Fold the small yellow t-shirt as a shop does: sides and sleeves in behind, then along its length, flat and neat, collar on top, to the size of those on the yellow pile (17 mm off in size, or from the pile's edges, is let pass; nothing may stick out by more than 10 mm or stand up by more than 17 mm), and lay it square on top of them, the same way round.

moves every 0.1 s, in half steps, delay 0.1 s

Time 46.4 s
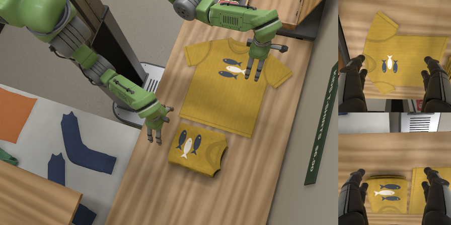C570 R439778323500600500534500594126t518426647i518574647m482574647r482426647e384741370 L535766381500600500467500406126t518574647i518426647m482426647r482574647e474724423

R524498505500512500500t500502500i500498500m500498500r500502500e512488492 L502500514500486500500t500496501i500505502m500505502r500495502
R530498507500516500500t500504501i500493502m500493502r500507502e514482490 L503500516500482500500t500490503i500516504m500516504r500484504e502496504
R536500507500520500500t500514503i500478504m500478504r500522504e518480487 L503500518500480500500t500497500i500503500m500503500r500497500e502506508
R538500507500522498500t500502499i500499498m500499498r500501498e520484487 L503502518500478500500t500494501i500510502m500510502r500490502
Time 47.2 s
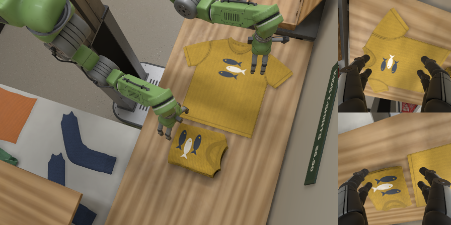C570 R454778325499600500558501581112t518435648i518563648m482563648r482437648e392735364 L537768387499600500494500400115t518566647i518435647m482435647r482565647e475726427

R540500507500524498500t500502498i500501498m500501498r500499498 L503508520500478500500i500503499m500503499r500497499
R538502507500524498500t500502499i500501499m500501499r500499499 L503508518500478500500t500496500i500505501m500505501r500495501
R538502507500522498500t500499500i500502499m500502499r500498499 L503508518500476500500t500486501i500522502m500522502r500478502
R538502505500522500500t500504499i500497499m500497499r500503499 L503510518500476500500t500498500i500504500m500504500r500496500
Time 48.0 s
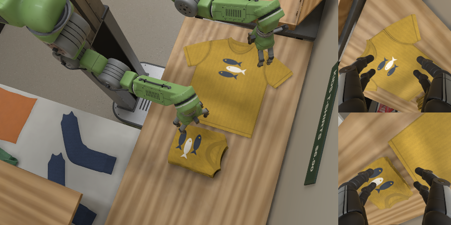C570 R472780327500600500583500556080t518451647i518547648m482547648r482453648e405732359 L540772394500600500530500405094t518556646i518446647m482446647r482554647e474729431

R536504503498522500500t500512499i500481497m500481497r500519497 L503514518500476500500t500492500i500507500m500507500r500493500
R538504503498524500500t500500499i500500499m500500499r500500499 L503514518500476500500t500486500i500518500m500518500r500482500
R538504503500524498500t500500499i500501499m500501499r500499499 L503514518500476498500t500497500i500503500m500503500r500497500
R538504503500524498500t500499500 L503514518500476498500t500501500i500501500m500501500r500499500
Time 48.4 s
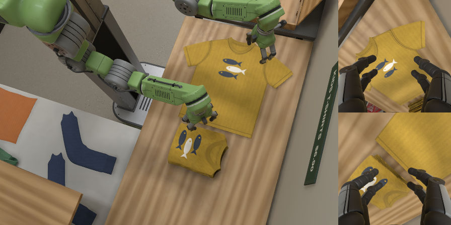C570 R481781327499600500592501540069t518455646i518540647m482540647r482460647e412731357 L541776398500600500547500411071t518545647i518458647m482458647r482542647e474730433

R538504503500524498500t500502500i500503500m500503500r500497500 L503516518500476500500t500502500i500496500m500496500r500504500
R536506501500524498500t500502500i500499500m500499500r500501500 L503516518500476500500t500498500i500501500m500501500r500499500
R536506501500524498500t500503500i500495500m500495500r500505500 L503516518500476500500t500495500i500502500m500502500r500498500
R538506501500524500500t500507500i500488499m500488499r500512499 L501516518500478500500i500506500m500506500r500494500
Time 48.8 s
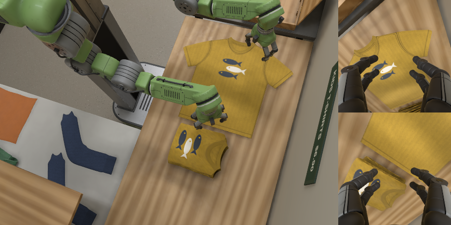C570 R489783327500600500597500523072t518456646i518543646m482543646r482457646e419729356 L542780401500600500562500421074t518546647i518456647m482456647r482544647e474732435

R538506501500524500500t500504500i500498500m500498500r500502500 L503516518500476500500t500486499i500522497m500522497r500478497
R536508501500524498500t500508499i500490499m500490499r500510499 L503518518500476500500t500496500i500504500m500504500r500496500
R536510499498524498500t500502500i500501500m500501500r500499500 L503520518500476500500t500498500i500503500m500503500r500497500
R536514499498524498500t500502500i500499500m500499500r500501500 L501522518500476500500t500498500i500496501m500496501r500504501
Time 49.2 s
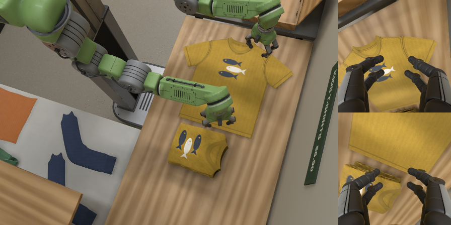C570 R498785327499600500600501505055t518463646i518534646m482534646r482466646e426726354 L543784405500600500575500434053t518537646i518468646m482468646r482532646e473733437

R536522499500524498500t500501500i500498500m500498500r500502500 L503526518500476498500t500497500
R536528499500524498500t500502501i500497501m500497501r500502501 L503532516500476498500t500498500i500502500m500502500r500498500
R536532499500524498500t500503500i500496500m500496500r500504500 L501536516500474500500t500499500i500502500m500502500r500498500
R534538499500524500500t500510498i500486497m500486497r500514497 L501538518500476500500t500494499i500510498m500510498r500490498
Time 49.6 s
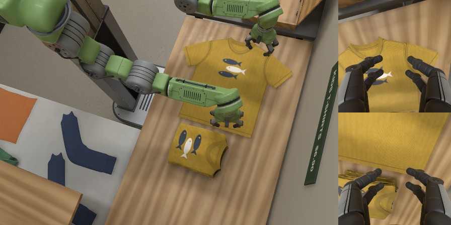C570 R507791327500600500599500484051t518465647i518532646m482532646r482467646e434725352 L544792409500600500587500451052t518535646i518467646m482467646r482533646e473734439

R530538499498522500500t500504500i500498500m500498500r500503500 L503536516500478500500t500498500i500502500m500502500r500498500
R528532499498520498500t500505499i500493499m500493499r500507499 L502532514500480500500t500496501i500502501m500502501r500498501
R520524499500516498500t500500501i500504502m500504502r500496502 L500524510500484498500t500495499i500507499m500507499r500493499
R514516500500512498500r500497501 L498516508500488498500t500489497i500516496m500516496r500484496
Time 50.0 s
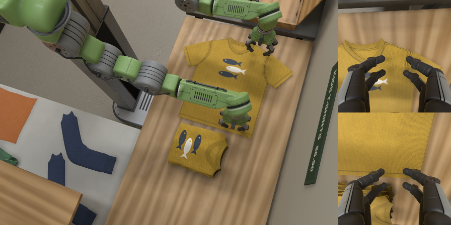C570 R513798326499600500596501470038t518471646i518525645m482525645r482475645e441723350 L545798411499600500593501463044t518531647i518471646m482471646r482529646e473735440

R506508500 L496508506t500498500i500502500m500502500r500498500
Lt500503502i500493502m500493502r500507502
Lt500505502
hold
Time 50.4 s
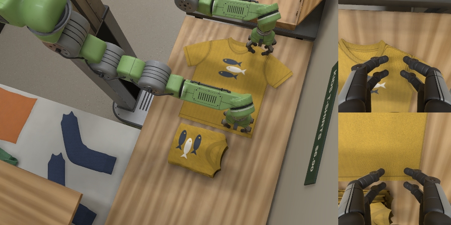C570 R515800326500600500594500467041t518471646i518529647m482529647r482471646e442722350 L545800412500600500594500467038t518528647i518474646m482474646r482526646e472735441

Li500498500m500498500r500502500
hold
R496498500
L496496502
hold
R496498502
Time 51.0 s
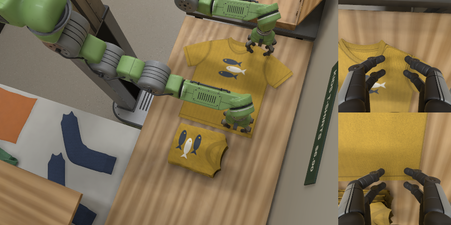C570 R515800326500600500594500467042t518471646i518529647m482529647r482471646e442722350 L544800412500600500594500467042t518529647i518471647m482471647r482529647e472735441

hold
hold
R498500500 L498500500
R498504500 L498504500
R496510500 L496510498
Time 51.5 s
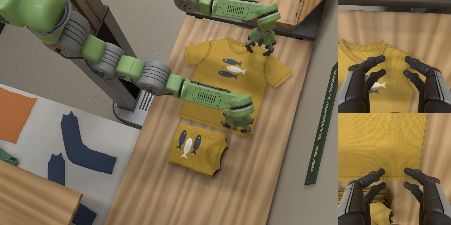C570 R515801326500600500594500467042t518471646i518529647m482529647r482471646e442722350 L545801412500600500594500467042t518529647i518471647m482471647r482529647e472735441

R496512500 L496514498
R498514500 L498516498
R498518500 L498516500
R498518500 L498516500498500500500
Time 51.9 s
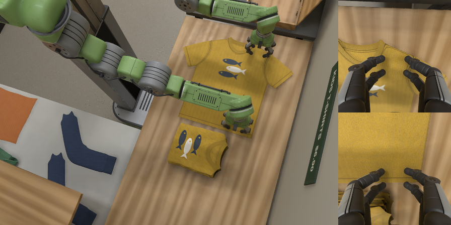C570 R514805326499600500594501467042t518471646i518529647m482529647r482471646e443723350 L544805411500600500594500467042t518529647i518471647m482471647r482529647e473735440

R496514500 L498514500
R498508500500500498500 L498510500
R496506500 L498506500
R496502500 L498502500
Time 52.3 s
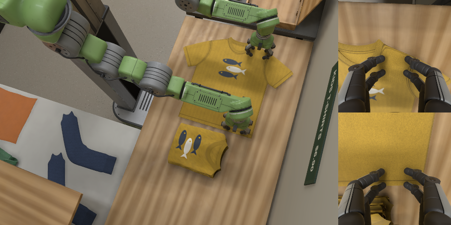C570 R515807326500600500594500467042t518471646i518529647m482529647r482471646e443724349 L545807411500600500594500467042t518529647i518471647m482471647r482529647e473734440

hold
R498498502
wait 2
R496500500 L496500502
R496502500 L496502502
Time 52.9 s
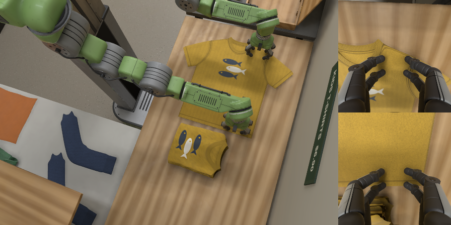C570 R514808326500600500594500467042t518471646i518529647m482529647r482471646e443724349 L545808411500600500594500467042t518529647i518471647m482471647r482529647e473734440

L496502500
R498500502 L498502500
R498500502
R496502502 L498500502
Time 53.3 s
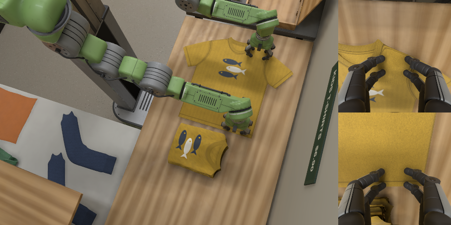C570 R515808326500600500594500467042t518471646i518529647m482529647r482471646e444724349 L545808411500600500594500467042t518529647i518471647m482471647r482529646e473734440

L496502502
hold
R498502500 L498502500
R498504500
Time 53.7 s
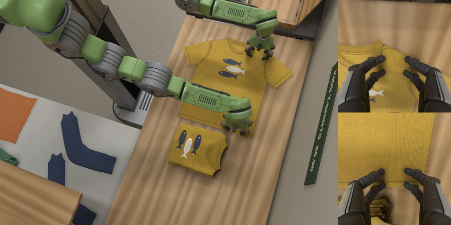C570 R515808326500600500594500467041t518471646i518529647m482529647r482471646e444724349 L545809411500600499594500467042t518529647i518471646m482471646r482529646e474734440

L498504502
Ri500501500m500501500
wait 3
Ri500501500
Li500501501m500501501r500501501
Rt500499501
hold
L496504502
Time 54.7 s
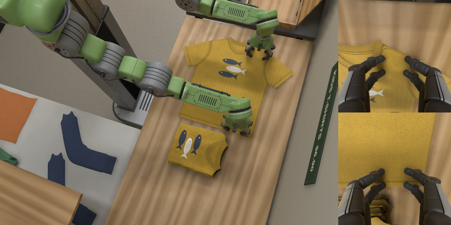C570 R515808326500600500594500467042t518471647i518529646m482529646r482471646e444724349 L545808411500600499594500467042t518529647i518471647m482471647r482529647e474733440

hold
Rt500499500
Rr500500501
L498506502
Lr500501500
R498504502t500501500r500501500 L496506502t500499500i500502500m500502500r500499500
Rt500506499i500493499m500493499r500507499 Lt500495499i500507498m500508498r500493498
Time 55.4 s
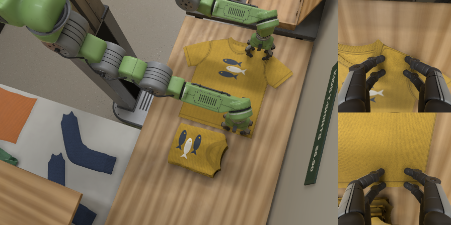C570 R515808326500600500594500467042t518471647i518529646m482529646r482471647e444724349 L545808411500600499594500467042t518529647i518471647m482471647r482529647e474733440

Rt500510497i500487497m500487497r500514496 Lt500492498i500513497m500513497r500488497
Rt500512496i500483495m500483495r500517495 Lt500491497i500514496m500514496r500486496
R496504500t500509498i500488497m500488497r500513497 Lt500492498i500512497m500512497r500488497
Rt500504500i500495500m500496500r500505500 L496502502t500495500i500505499m500506499r500494499
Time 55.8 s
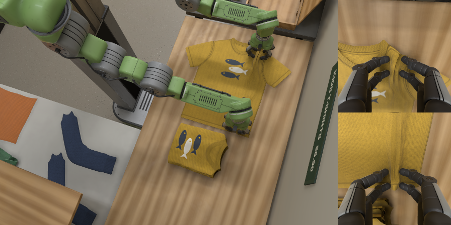C570 R515809326500600500594500467015t518483643i518514643m482514643r482486643e444724349 L545809411500600499594500467018t518519644i518485643m482485643r482516643e474734440

R496500502t500500502i500501502m500501502r500499502 L496502502t500499501i500500501m500501501r500499501
R496502502 L496504502i500498502m500498502r500502502
Ri500502502m500502502r500497502 Lt500501501i500498502
Ri500502502m500502502 L496506502i500497502m500497502r500502502
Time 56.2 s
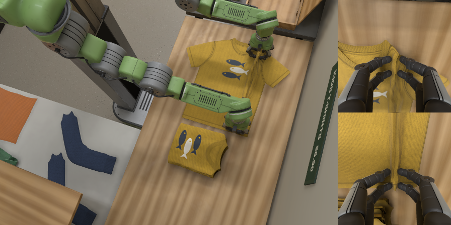C570 R515809326500600500594500467014t518484645i518515645m482514645r482486645e444724349 L545809411500600499594499467016t518517645i518486644m482486644r482515645e474734440

Rt500498501i500502501m500503501 Lr500503502
R498506502t500497501i500504501m500504501r500496501 Lt500503502i500495502m500495502r500504502
Rt500494502i500507502m500507502r500493502 L496508502t500505502i500493502m500493502r500507502
R496506502t500493502i500508502m500508502r500491502 Li500492502m500491502r500508502
Rt500493502m500508502 Lt500505501i500492502m500491502r500508502
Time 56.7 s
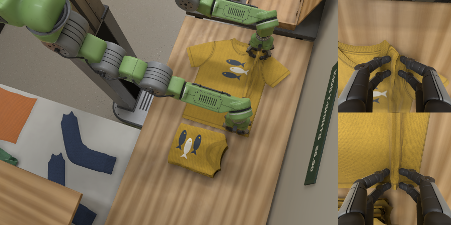C570 R515809326501600500594499467022t518481646i518519646m482518646r482482646e444724349 L545809411501600499594499467021t518520646i518483645m482483645r482518646e474733440

Rt500494501i500506501m500507501r500493501 L494508502t500505501i500492502m500491502r500508502
Rt500495501i500506501m500506501r500493501 L494508502t500505501i500492502m500492502r500507501
Rm500505501 Li500492502m500493502r500507501
Rt500499500i500501500m500501500r500498500 L496506502t500501500i500497501m500497501r500501500
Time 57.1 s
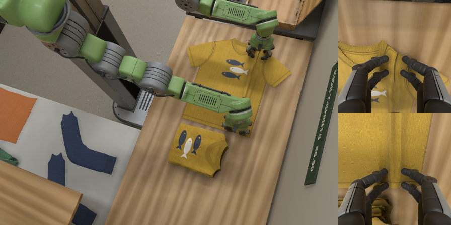C570 R515809326501600500594499467030t518477646i518523646m482523646r482477646e444724349 L545809411500600499594499467030t518524647i518478646m482478646r482523646e474733440

Rt500505498i500492498m500492498r500508498 Lt500494499i500506499m500506499r500492499
R494506502t500511497i500483495m500484495r500517495 L494508502t500488497i500515496m500514496r500484496
Rt500517494i500476491m500476491r500524491 Lt500484494i500522492m500522492r500477492
Rt500518493i500475489m500476489r500524489 Lt500486495i500519493m500519493r500481492
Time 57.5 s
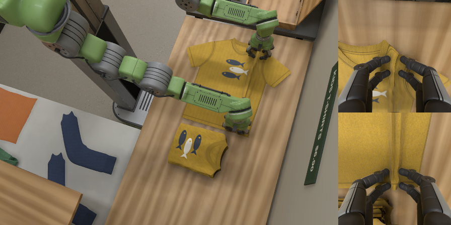C570 R514809326500600500594500467005t518487643i518509642m482509642r482491642e444724349 L545809411500600499594500467007t518513644i518490643m482489643r482510643e474734440

R498502500t500511496i500485494m500485494r500515494 Lt500493498i500509497m500509497r500491497
R498502500t500506499i500492498m500493498r500508498 L496502502t500499501i500501501m500504500r500496500
R496504502t500503500i500497500m500497500r500503500 Lt500501502i500499502m500501501r500499501
Rt500501501i500499501m500499501r500501501 L496506502t500502502i500498502m500500501r500500501
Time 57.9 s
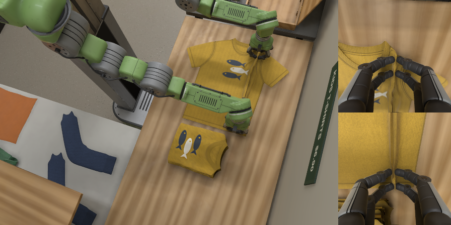C570 R515809326500600500594500467003t518489644i518508643m482509642r482492642e444724349 L545809411500600499594499467003t518511644i518492643m482490644r482509644e474734440

Rt500500501i500501501m500501502r500499502 Li500497502m500499501r500501501
Rt500499501i500502501m500502502r500498502 Li500497502m500498502
R496508500i500502502m500503502r500497502 Lt500502502i500496502r500502502
Rt500498501 Lt500503502m500497502
R496508502t500498502i500503502m500504502r500496502 L496508502i500495502m500496502r500503502
Rt500496502i500506502m500506502r500494502 L496508502t500505502i500494502m500494502r500506502
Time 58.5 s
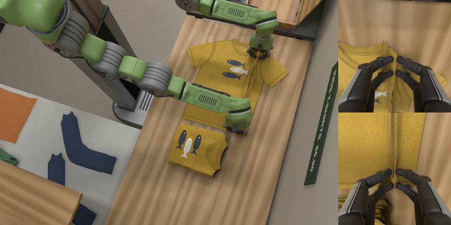C570 R515809326501600500594499467006t518488645i518510645m482510645r482490644e444724349 L545809411501600499594499467006t518511645i518490645m482489645r482510645e474733440

R496508502t500495502i500508502m500507502r500492502 Lt500506502i500493502m500493502r500507502
Rt500494502m500507502 L496508502t500506501i500493502m500493502r500508502
Rt500494502i500507502m500507502r500493502 L496506502t500506501i500493502m500493502r500507502
R494508502t500494502i500506502m500506502r500493502 Lt500505501i500493502m500493502r500507501
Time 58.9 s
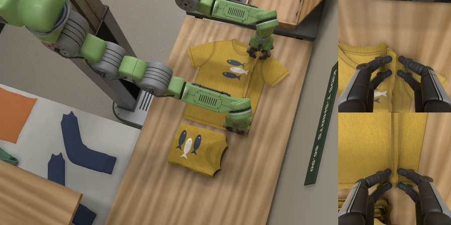C570 R515809326501600500594499467014t518485646i518515646m482515646r482485645e444724349 L545809411500600499594499467015t518516646i518486645m482486646r482515646e474733440

Ri500506502m500506502 Li500493502m500493502r500506501
Rt500498501i500502501m500502501r500497501 Lt500501500i500496501m500497501r500502501
R494508502t500504499i500493498m500494498r500506498 Lt500494498i500506498m500507498r500492498
Rt500510497i500486495m500487495r500513496 Lt500488496i500516494m500517494r500482494
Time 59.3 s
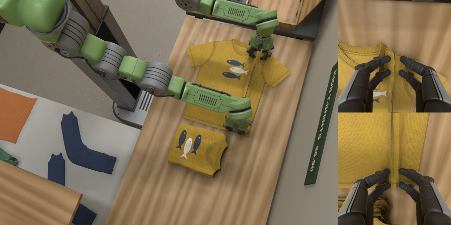C570 R515809326501600500594499467016t518484646i518516646m482516646r482484646e444724349 L545809411500600499594499467017t518517646i518484645m482484646r482516646e474733440

Rt500513495i500482493m500482493r500518493 Lt500482492i500525489m500525488r500474488
Rt500513495i500482492m500482493r500518493 Lt500483492i500524488m500524487r500475487
Lt500487494i500519491m500521489r500479489
Rt500514494i500481491m500482491r500518491 L496504502t500485493i500521489m500524487r500477487
R496506500t500516493i500478489m500479489r500521489 Lt500483492i500524487m500527486r500474486
Rt500520490i500473485m500474485r500527485 Lt500480489i500528482m500531481r500470481
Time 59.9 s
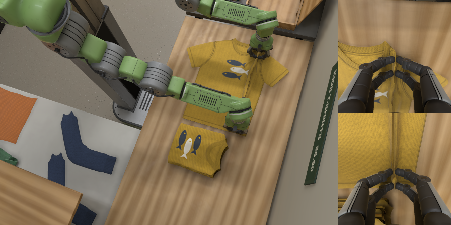C570 R515809326500600500594500467002t518490645i518508644m482507644r482492644e444724349 L545809411500600499594500467000t518509644i518493643m482492644r482508644e474733440

Rt500523487i500469480m500470480r500531480 Lt500477487i500531479m500534478r500467478
Rt500525486i500467478m500468479r500533478 Lt500476486i500532478m500535476r500466477
Rt500526485i500465477m500466477r500534477 L498506502i500533478
Ri500465476 Lr500465477
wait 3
R496498500 L496498502
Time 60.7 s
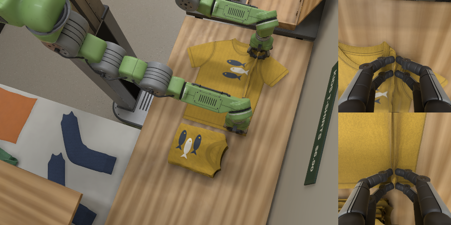C570 R515809326500600500594500467001t518491645i518508644m482507643r482492644e444724349 L545809411500600499594500467000t518509644i518493643m482491644r482508644e474733440

R496490500 L496490502
R498478500 L498476502r500465476
R498466500 L496464502502500500500
R496458502 L494456502
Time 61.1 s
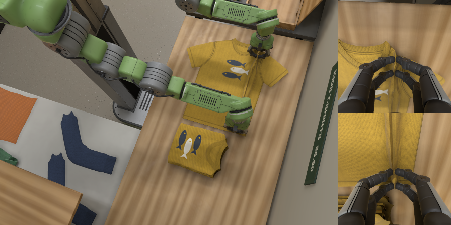C570 R515805326500600500594500467001t518491645i518508644m482507643r482492644e443724350 L545805411500600500594500467000t518509644i518493643m482491644r482507644e473735440

R496454502 L494452500
R496454502 L496452502500498498500
R498454502498500496500 L496454502498498496500
R500454500498500492500 L494456502498500494500
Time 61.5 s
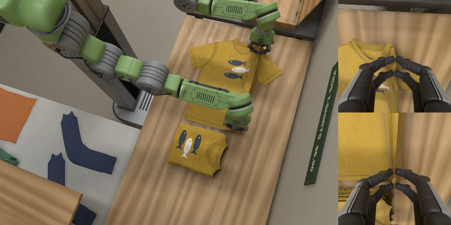C570 R514796326502600499594498467001t518491645i518508644m482507643r482492644e440722351 L544796411502600500595498468000t518509644i518493643m482491644r482507644e471736441

R498454502496500490500 L492454504498500490500
R496452502496498488500 L490452504496498488500
R496454502496498486500 L490452504496498486500
R498454502495498484500 L490454506496498486500
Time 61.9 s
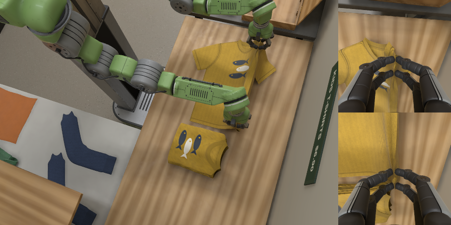C570 R515786326511599496594489468001t518491645i518508644m482507644r482492644e434723353 L543785412511599497594489469000t518509644i518493643m482491644r482508644e466741442

R500456502495498484500 L490456506495498484500
R500456502493498484500 L492456504495498484500
R498456502493498484500r500535476 L492456504495496484500
R498456502495496484500 L492456504493496484500
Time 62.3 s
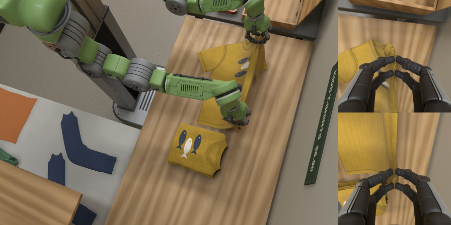C570 R515776326523597492592476470001t518491645i518508644m482507644r482492644e428725355 L542776413523597494593476471000t518509644i518493643m482492644r482508644e461744444

R500456502495496484500 L494458506493498484500
R500458502495496484500 L496458506496498486500
R502460502496498486500 L498460506498496486500m500535476
R504460504496498488500i500464475 L498458506496496486500
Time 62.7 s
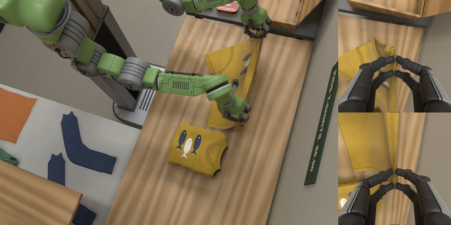C570 R516766326535593490589463474001t518491644i518509644m482508644r482492644e423726356 L541766414535593490590464475000t518509644i518493643m482492644r482508644e458746445

R506458506496496488500 L500458508496496488500
R510458508496496486500 L500458512498496488500
R514458508496496486500m500465476 L500458512498496486500
R514458510496494486500 L502458514498496486500
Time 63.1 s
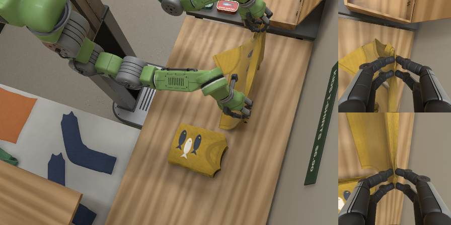C570 R519758328543589488586455477001t518491644i518509644m482508644r482492644e421726357 L542758416543590489587456478000t518509644i518494643m482492644r482508644e457747446

R516458509498494486500t500525485 L504458514498496486500
R520460511498494486500 L505460516498494486500
R522460511498494486500 L505460516498494486500
R522460513498494486500 L505460516498494486500
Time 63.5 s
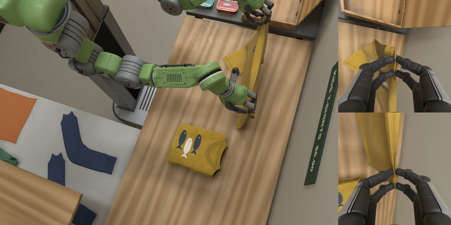C570 R524749330553584489582446482001t518491644i518509645m482508644r482493644e422725358 L544749419552584489583447482000t518509644i518494643m482492644r482508644e457747447

R524460513498494486500e510500500 L505462518498494486500
R526462513498494486500e516502499 L507464518498494488500e504502500
R526464515498494488500 L507464518498494488500
R526466515498494488500 L507464518498494488500
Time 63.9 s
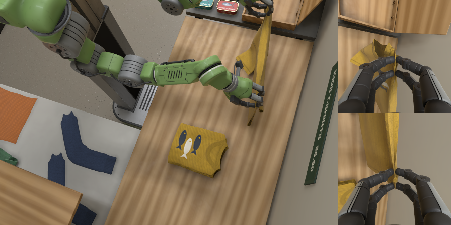C570 R530741333561579490578438487001t518491644i518509645m482508644r482493644e424724358 L546741422561579490578439487000t518509644i518494643m482493644r482508644e457747447

R526470513498494488500 L507468518498494488500
R528470513498494488500 L509470518498494488500
R526472515498494490500 L509472518500494490500r500464475
R526474515498494490500 L509474516500494490500
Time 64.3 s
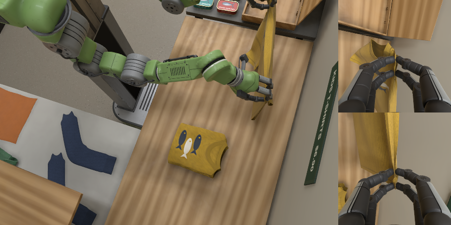C570 R537735336567574491573432491001t518492644i518509645m482508644r482493644e427723358 L548735426567574492573432491000t518509644i518494643m482493644r482508644e458746448

R528476513500496490500 L509476516498494490500
R528478513500496492500 L511478518498494492500
R528480515500494492500 L513480518500494492500
R530480515498494492500t500525485 L515480516500494492500
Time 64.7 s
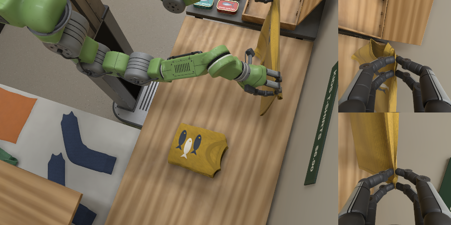C570 R544730339572569494569428494001t518492644i518509645m482508644r482493644e431721359 L551730430572569495569428494000t518509644i518494643m482493644r482508644e459746449

R534480515498494492500 L515480516500494492500
R534480515500494492500 L517480517500494492500
R535482517500494492500i500463474 L519484517500494494500
R537484517500494492500 L521484517500494494500
